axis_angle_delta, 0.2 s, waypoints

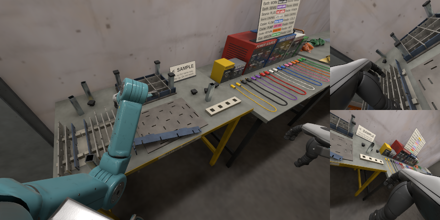R 466 -278 217, 4 4 -100, 100 5 4, 77, tips 15 1 124, 21 92 126, 4 94 125. L 455 333 182, 1 12 -99, -42 -90 -11, 50, tips 15 -2 124, 15 -90 126, 6 -43 74. Base. Head 20 44. Camera 118 27 606, 68 24 -70, 33 -94 0

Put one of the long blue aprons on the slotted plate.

right position: 0.6 5.0 -1.3; rotation: 0.50 -0.59 0.63 5.5; gripper: 5.6; thumb: 0.0 1.2 0.0; index: 0.0 -1.1 0.0; middle: 0.0 -1.2 0.0
left position: -1.3 -2.8 -4.1; rotation: -0.11 0.31 -0.94 12.2; gripper: 3.4; thumb: 0.0 -1.2 -1.5; index: 0.0 1.1 -1.7; middle: 0.0 0.0 0.0
base: 0.0 0.0 0.0
head: 0.1 0.0
